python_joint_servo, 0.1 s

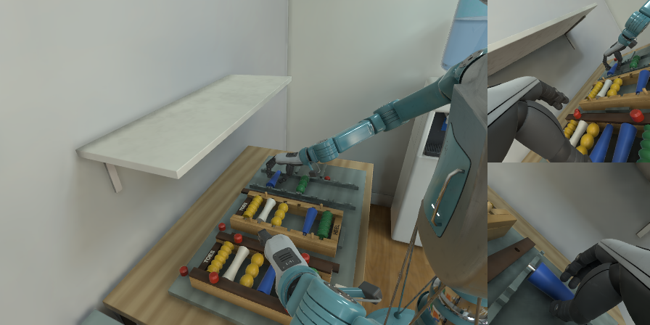R joints 47 38 -69 94 -10 -52 79, 595 -192 48, 40 0 -92, 92 0 40, 31, tips 15 24 124, 22 69 126, 4 70 125. L joints -13 69 5 118 107 -33 -38, 420 283 170, 20 -39 -90, -70 59 -41, 96, tips 15 12 123, 21 -106 124, 4 -106 125. Torso joints 303. Base. Camera 315 623 618, 39 -77 -50, -91 -42 -6
right.servo_j([0.825, 0.665, -1.212, 1.632, -0.168, -0.904, 1.387])
right.gripper.move(0.031)
right.move_thumb(0.015, 0.024, 0.124)
right.move_index(0.022, 0.069, 0.126)
right.move_middle(0.004, 0.070, 0.125)
left.servo_j([-0.219, 1.204, 0.087, 2.066, 1.861, -0.584, -0.669])
left.gripper.move(0.096)
left.move_thumb(0.015, 0.012, 0.123)
left.move_index(0.021, -0.106, 0.124)
left.move_middle(0.004, -0.106, 0.125)
torso.move(0.303)
base.move(0.000, 0.000, 0.000)

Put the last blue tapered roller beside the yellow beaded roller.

right.servo_j([0.820, 0.655, -1.209, 1.614, -0.178, -0.895, 1.394])
right.move_thumb(0.016, 0.024, 0.124)
